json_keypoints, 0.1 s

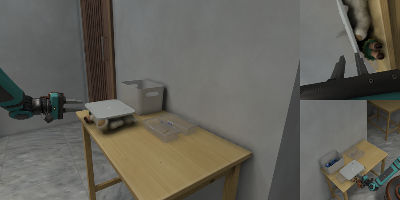R 622 -128 103, 50 -86 -12, 6 17 -98, 26. Base. Camera -204 -440 370, 96 -2 -28, -2 -100 1
{"arm": {"points": [562.3, -25.2, 118.3, 621.1, -132.0, 126.2, 623.7, -123.9, 80.8]}, "base": [0.0, 0.0, 0.000]}

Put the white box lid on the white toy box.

{"arm": {"points": [552.3, -14.4, 73.6, 613.6, -117.1, 98.7, 614.2, -117.6, 52.5]}, "base": [0.0, 0.1, 0.000]}
